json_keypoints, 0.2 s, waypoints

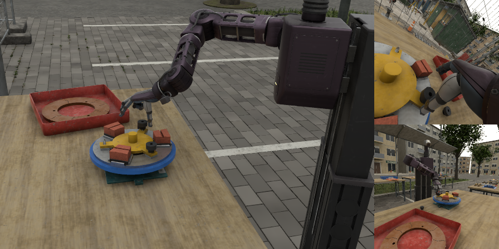R 543 -15 122, 24 -2 -97, 96 -10 24, 81, tips 12 -11 103, 20 89 104, 5 89 106, -8 34 56, -18 33 50. Base. Camera 200 1108 651, 14 -90 -42, -98 -17 4
{"arm": {"points": [514.0, -12.3, 238.7, 494.6, -10.3, 110.0, 591.6, -20.2, 134.6], "thumb": [12.4, -10.7, 103.1], "index": [20.3, 88.6, 104.3], "middle": [4.9, 89.2, 105.6], "ring": [-8.1, 33.6, 55.8], "little": [-17.8, 32.9, 49.8]}, "base": [0.0, 0.0, 0.000]}

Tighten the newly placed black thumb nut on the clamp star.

{"arm": {"points": [530.2, -0.6, 238.3, 510.8, 1.4, 109.6, 607.8, -8.5, 134.2], "thumb": [12.5, -11.0, 103.5], "index": [20.3, 88.7, 104.3], "middle": [4.8, 89.4, 105.6], "little": [-17.6, 32.9, 49.9]}, "base": [0.1, -0.1, 0.000]}
